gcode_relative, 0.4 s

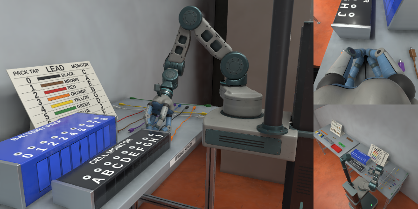R 351 162 24, -7 76 -64, 75 -38 -54, 11, tips 0 -11 159, 10 0 160, 0 19 156, -19 0 156. Base. Camera -119 1043 360, 45 -87 -23, -89 -46 -1

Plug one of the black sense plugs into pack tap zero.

G91 G1 X-0.7 Y-0.5 Z0.6 A0.0 B0.0 C0.0 S0.0
M100 (thumb) 0.0 19.7 -14.8
M100 (index) -29.0 0.0 -24.4
M100 (middle) 0.0 -32.2 -20.1
M100 (ring) 31.1 0.0 -20.0
